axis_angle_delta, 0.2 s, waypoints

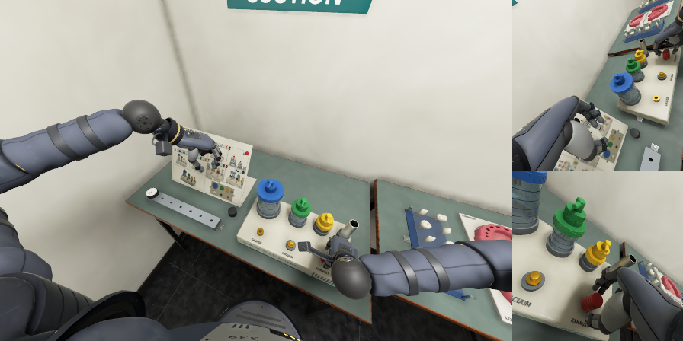R 346 -183 876, 0 0 -100, 93 -36 0, 41, tips 15 19 125, 24 74 125, 6 75 126, -10 40 66, -21 40 59. L 480 241 1082, 0 0 -100, -64 76 0, 26, tips 15 -26 124, 24 -67 125, 6 -67 126, -10 -40 66, -21 -39 60. Base. Camera 129 15 1473, 67 13 -73, 19 -98 0

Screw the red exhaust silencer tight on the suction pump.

right position: 0.0 0.0 0.0; rotation: 0.02 0.00 1.00 23.0; gripper: 4.1; thumb: 0.0 0.0 0.0; index: 0.0 0.1 0.0; middle: 0.1 0.1 0.0; ring: 0.0 0.1 -0.1; little: 0.0 0.0 0.0
left position: 0.0 0.0 0.0; rotation: 0.50 -0.19 0.84 0.1; gripper: 2.6; thumb: 0.0 0.1 0.1; index: 0.0 0.0 0.0; middle: 0.0 0.0 0.0; ring: 0.0 0.0 0.0; little: 0.0 0.0 -0.1
base: 0.0 0.0 0.0
